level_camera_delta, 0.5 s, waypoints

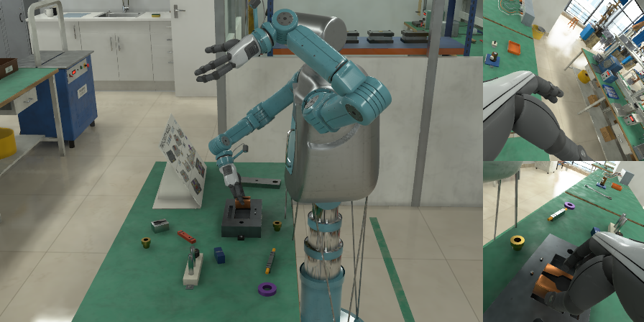R -7 897 1843, 38 92 -1, -6 1 -100, 21, tips 15 22 124, 15 71 125, 6 45 63. L -95 283 1362, -93 28 25, 15 -33 93, 96, tips 15 12 123, 21 -106 124, 4 -106 125. Base. Camera 983, 0 38 93, 100 1 0

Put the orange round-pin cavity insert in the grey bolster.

R500507500500500505485t502516496i502483496m500500500 L500500500
